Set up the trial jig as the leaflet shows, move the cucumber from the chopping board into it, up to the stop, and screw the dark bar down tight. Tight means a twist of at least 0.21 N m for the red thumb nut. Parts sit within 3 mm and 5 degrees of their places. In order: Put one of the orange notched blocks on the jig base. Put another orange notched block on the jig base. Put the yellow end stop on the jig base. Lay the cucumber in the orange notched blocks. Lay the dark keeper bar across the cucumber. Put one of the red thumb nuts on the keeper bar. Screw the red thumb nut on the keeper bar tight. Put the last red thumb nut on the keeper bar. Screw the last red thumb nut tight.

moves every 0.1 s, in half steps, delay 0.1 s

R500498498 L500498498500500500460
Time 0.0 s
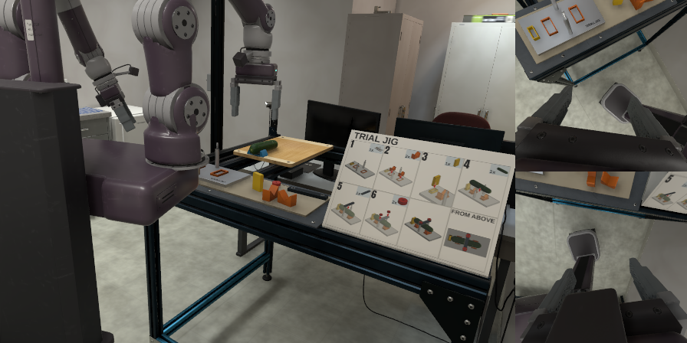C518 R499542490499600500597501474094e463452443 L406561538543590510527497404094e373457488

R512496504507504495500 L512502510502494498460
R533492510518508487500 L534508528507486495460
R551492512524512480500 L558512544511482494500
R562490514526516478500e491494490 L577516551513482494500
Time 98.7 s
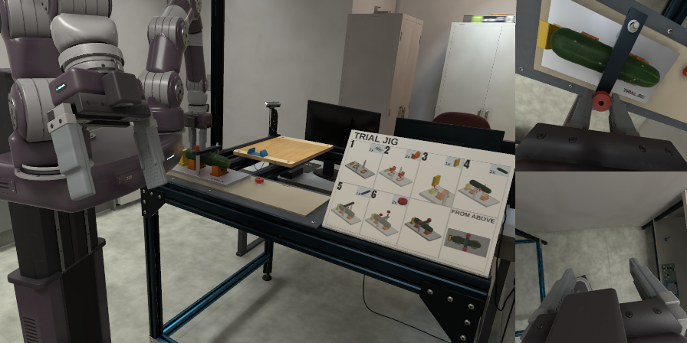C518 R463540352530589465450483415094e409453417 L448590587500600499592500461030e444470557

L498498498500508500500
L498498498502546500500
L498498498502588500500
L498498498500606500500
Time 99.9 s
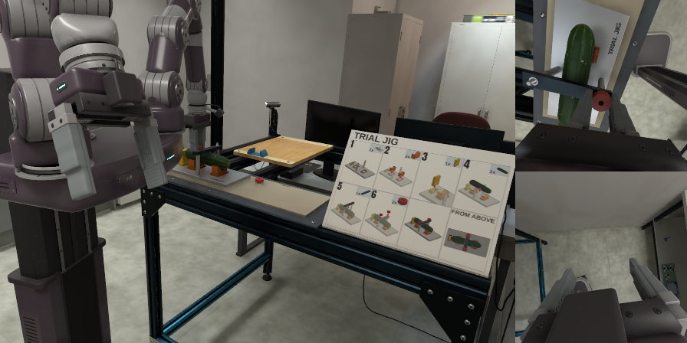C518 R464540352530589465450483415094e409453417 L448590587500600500442500418030e443470557

L498498498500610500500
L498498498500610500500
L498498498502610498500
L498498498500610498500
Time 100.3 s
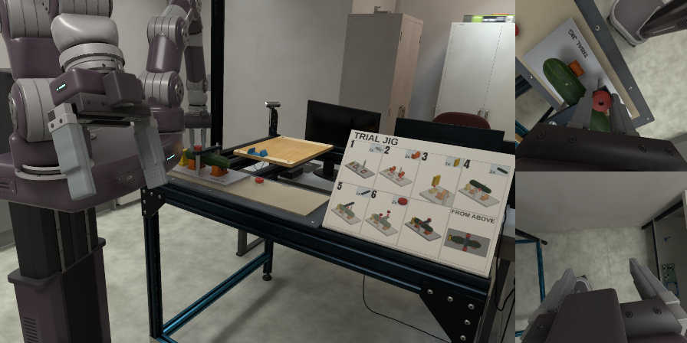C518 R464540352530589465450483415094e409453417 L448590587500600499401500487030e444471557

L498498498500610500500
L498498498500610500500
L498498498500610500500
L498498498502610500500
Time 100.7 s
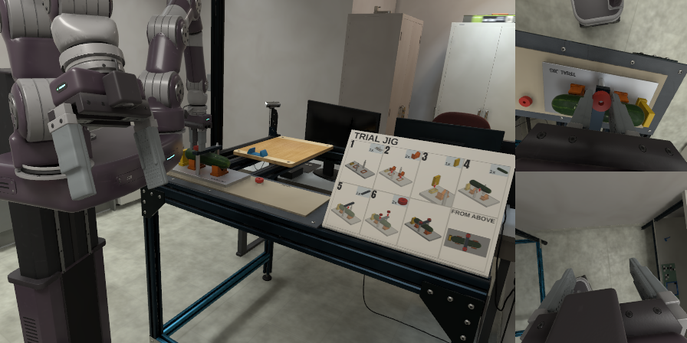C518 R464540352530589465450483415094e409453417 L449590587500600499423501564030e443471556

L498498498502608500500
L498498498500610500500
L498496498500610500500
L498496498502612500500
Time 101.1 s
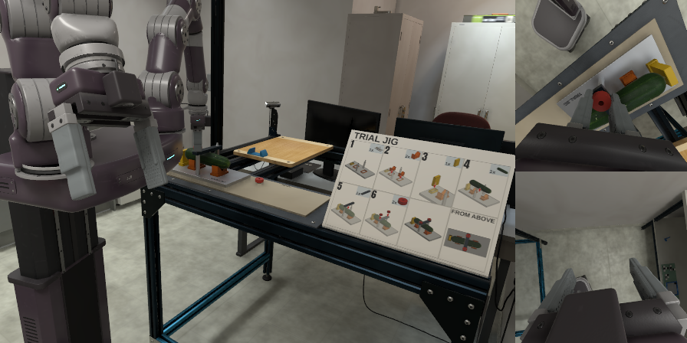C518 R464540352530589465450483415094e409453417 L449590587500600499485501599030e444471556

L498496498502610498500
L498496498502610498500
Re500500500 L498496498502610500500e501496506
L498496498502610500500
